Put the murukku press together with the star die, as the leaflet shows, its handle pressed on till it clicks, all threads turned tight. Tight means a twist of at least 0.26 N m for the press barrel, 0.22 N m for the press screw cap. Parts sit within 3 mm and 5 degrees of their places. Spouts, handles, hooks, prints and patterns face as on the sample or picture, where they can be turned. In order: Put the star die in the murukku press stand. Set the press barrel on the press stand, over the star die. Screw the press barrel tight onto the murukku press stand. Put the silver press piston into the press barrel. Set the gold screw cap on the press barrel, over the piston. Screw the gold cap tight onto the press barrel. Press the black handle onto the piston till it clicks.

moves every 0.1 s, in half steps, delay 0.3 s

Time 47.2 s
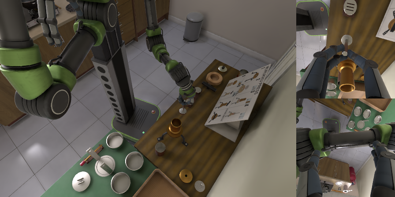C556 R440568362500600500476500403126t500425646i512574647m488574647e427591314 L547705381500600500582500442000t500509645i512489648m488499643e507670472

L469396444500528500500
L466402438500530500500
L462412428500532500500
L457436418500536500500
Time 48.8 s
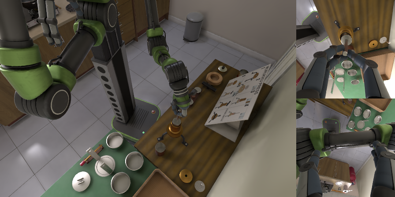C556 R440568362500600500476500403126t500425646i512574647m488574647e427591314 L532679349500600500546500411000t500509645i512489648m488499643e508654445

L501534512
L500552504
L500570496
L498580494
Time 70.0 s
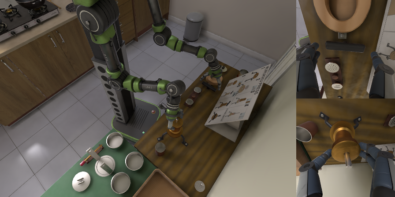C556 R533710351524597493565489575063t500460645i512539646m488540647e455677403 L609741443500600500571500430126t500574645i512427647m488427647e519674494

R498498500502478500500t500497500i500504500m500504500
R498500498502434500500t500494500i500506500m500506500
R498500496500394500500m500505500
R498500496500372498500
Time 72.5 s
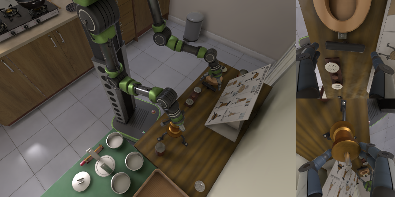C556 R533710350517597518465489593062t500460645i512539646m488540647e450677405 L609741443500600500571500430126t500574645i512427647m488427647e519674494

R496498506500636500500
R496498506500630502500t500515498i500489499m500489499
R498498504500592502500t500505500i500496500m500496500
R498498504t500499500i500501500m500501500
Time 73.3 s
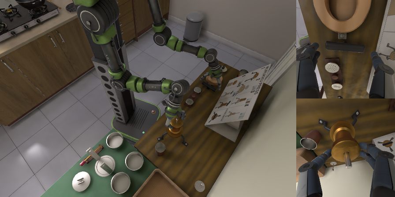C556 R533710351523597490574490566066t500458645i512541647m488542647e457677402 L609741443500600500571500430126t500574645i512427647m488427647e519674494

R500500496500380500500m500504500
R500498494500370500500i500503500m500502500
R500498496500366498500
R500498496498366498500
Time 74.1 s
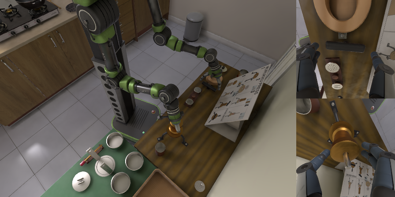C556 R533710351516597519465488593078t500452645i512547647m488547647e450677405 L608741443500600500571500430126t500574645i512427647m488427647e519674494

Rt500505500i500495500m500495500
R498498502500504500500t500504500i500495500m500495500
R496500504500544500500t500505500i500495500m500500499
R494500504500588502500t500503500i500498500m500498500
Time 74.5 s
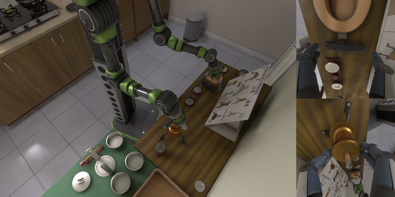C556 R534710350509597523432490572067t500458646i512542647m488542647e453677404 L609741443500600500571500430126t500574645i512427647m488427647e519674494

R492500504500618500500t500510498i500493499m500493499
R494500504500632500500t500517497i500488499m500487499
R494500506498636500500t500519496i500487498m500487498
R496498506498636500500t500520496i500486498m500486498
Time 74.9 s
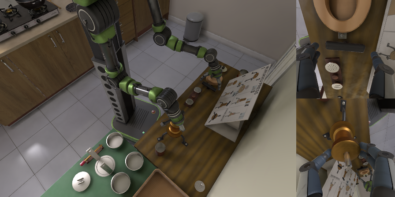C556 R533710350517597518465489593065t500459646i512540647m488541646e450677405 L608741443500600500571500430126t500574645i512427647m488427647e519674494

R496498506498636500500
R498498506498630502500t500515498i500490499m500489499
R498498504500592502500t500505500i500496500m500496500
R498498504500548502500t500499500i500501500m500501500
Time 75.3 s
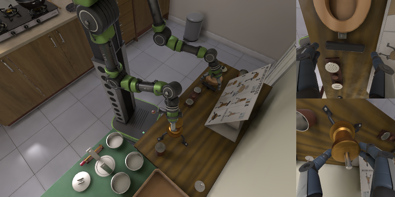C556 R533710350525597500542489590062t500460645i512539647m488540646e452677404 L608741443500600500571500430126t500574645i512427647m488427647e519674494

Rt500498500i500502500m500502500
R496498500500496500500t500497500i500503500m500503500
R498498498500452500500t500496500i500504500m500504500
R498500498500404500500t500494500i500506500m500506500
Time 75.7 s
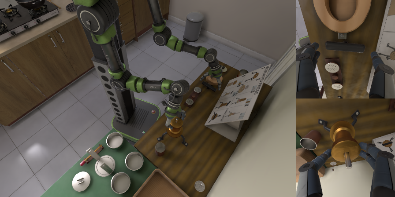C556 R533710351523597490574489567066t500458645i512541647m488541646e457677402 L609741443500600500571500430126t500574645i512427647m488427647e519674494

R498500498500370500500m500504500
R498498496500356500500t500498500
R500498494498352498500
R502498494498360498500t500505500i500496500m500495500
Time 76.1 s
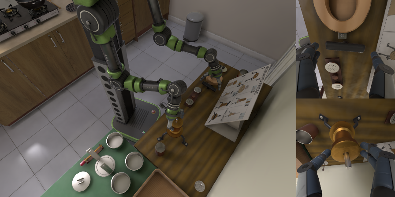C556 R533710351524597502538488592077t500452645i512546647m488547646e452677404 L609741443500600500571500430126t500574645i512427647m488427647e519674494

R502498494496400496500i500495500
Rt500505500m500495500
R498498500498482498500t500505500i500495500m500495500
R496498504500504500500t500505500i500495500m500495500
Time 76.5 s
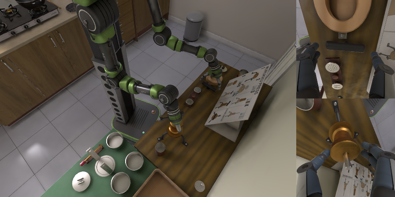C556 R533710350516597519461489591072t500455645i512544647m488544646e451677405 L608741443500600500571500430126t500574645i512427647m488427647e519674494

R494498504500548500500t500505500i500495500m500500501
R494500504500596500500i500498500m500498500
R494500506500630500500t500511499i500494499m500492499
R494500506500646500500t500518497i500489498m500487498
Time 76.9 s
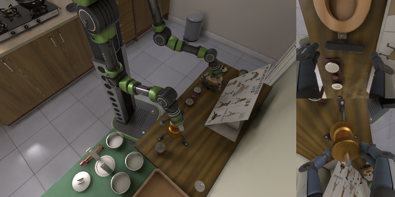C556 R533710350516597518461489591065t500458645i512541647m488541647e450677406 L609741443500600500571500430126t500574645i512427647m488427647e519674494

R496500506500650500500t500520496i500488498m500487498
R496498506498644500500t500515498i500491499m500491499
R496498506498602502500t500504500i500497500m500497500
R496498504498556502500t500498500i500501500m500501500
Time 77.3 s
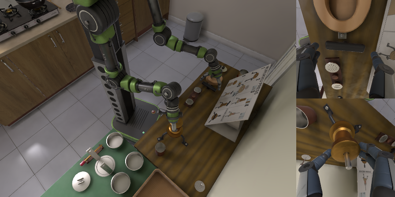C556 R533710350525597502538488592063t500460645i512540646m488539646e452677405 L608741443500600500571500430126t500574645i512427647m488427647e519674494

Rt500497500i500502500m500502500
R496498502500498500500t500496500i500503500m500503500
R498498500502460500500t500495500i500504500m500504500
R498498498502422500500t500495500i500505500m500505500
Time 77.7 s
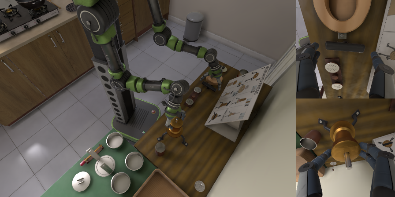C556 R533710351523597490574490566068t500457645i512542647m488542647e457677402 L609741443500600500571500430126t500574645i512427647m488427647e519674494

R498498496500394500500
R498498496498382500500
R500498496498380500500
R502498496498386498500t500505500i500496500m500496500
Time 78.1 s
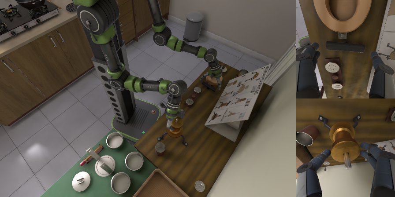C556 R533710351524597502538489592077t500452645i512546647m488546647e453677404 L608741443500600500571500430126t500574645i512427647m488427647e519674494

R500498496498420498500t500506500i500495500m500495500
R498498498498456498500i500495500m500495500
R498498500t500505500i500495500m500495500
Rt500505500i500495500m500495500
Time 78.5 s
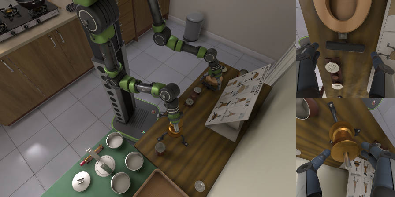C556 R533710350520597514483489598071t500455645i512544647m488544647e450677406 L608741443500600500571500430126t500574645i512427647m488427647e519674494

Rt500500501i500495500m500499500
R498498502500502500500t500504500i500498500m500497500
Rt500511498i500493499m500492499
Rt500518497i500488499m500487499
Rt500519496i500486498m500486498
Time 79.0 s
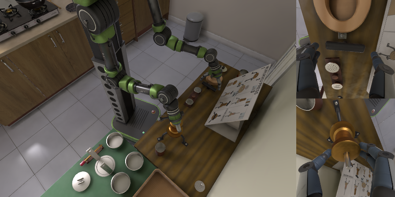C556 R533710350519597515477490597065t500458646i512540647m488541647e450677406 L608741443500600500571500430126t500574645i512427647m488427647e519674494

Rt500519497i500485498m500485498
R498498502500522500500
R496500504500560500500
R496500506500594500500
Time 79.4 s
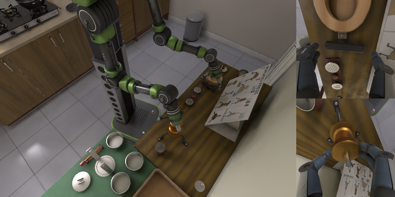C556 R533710350519597515477489597062t500460645i512539646m488540646e450677406 L609741443500600500571500430126t500574645i512427647m488427647e519674494

R496500506500612500500
R496500506500620500500
R498500506498622500500
R498498506498602502500t500510499i500493499m500492499
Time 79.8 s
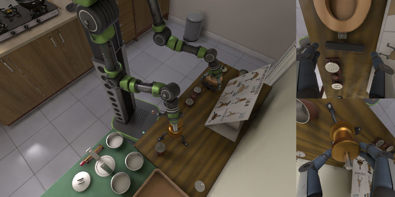C556 R533710350524597506521489597062t500460645i512539647m488540646e451677405 L608741443500600500571500430126t500574645i512427647m488427647e519674494

R498498504498564502500t500499500i500501500m500499500
Rt500499500i500502500m500501500
Rt500498500i500503500m500502500
R498500498502482500500t500497500i500504500m500504500
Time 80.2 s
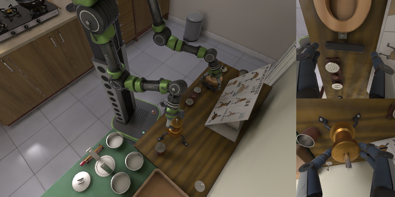C556 R533710351523597491571490570064t500459645i512539646m488541646e456677403 L608741443500600500571500430126t500574645i512427647m488427647e519674494

R498500498502436500500t500494500i500507500m500506500
R496500498502396500500i500505500
R498498498500374500500m500503500
R498498496498366498500
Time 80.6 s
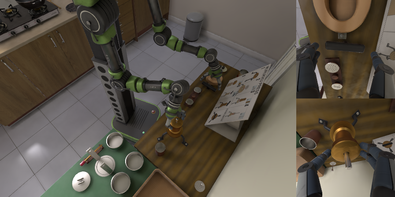C556 R533710350524597493565489576072t500455645i512544646m488544646e456677403 L609741443500600500571500430126t500574645i512427647m488427647e519674494

R502498494498366498500
R502498496498366498500
R502498496498366498500
R502498496498388498500t500506500i500494500m500495500
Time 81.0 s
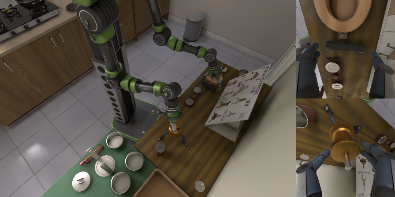C556 R533710351520597515484488598078t500452645i512547646m488547646e450677406 L608741443500600500571500430126t500574645i512427647m488427647e519674494

R500498498498430498500
Rt500506500m500495500
Rt500506500i500495500m500495500
Rt500505500i500495500m500495500
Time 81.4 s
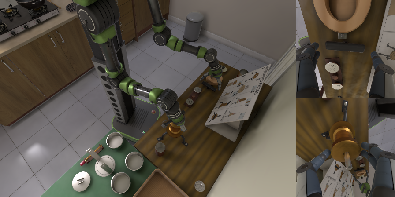C556 R534710350509597523434489575071t500456645i512543646m488544646e452677404 L609741443500600500571500430126t500574645i512427647m488427647e519674494

Rt500500501i500499500m500495500
R496498502500524500500t500504500i500497500m500498500
R496500502500568500500t500512499i500492500m500493500
R494500502500608500500t500519497i500487499m500488499
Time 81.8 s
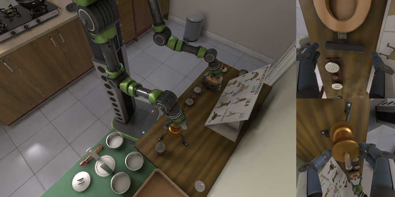C556 R534710350509597523431489572066t500458645i512540646m488540647e452677404 L608741443500600500571500430126t500574645i512427647m488427647e519674494

R494500504500630500500t500520496i500487498m500486498
R494498504498630500500
R494498504498618500500
R496498502498590500500t500519497
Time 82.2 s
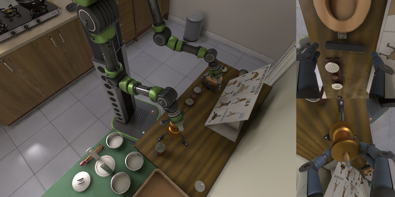C556 R533710350518597517474489596063t500459645i512539646m488539647e450677406 L609741443500600500571500430126t500574645i512427647m488427647e519674494

R496498502498554500500
hold
hold
hold
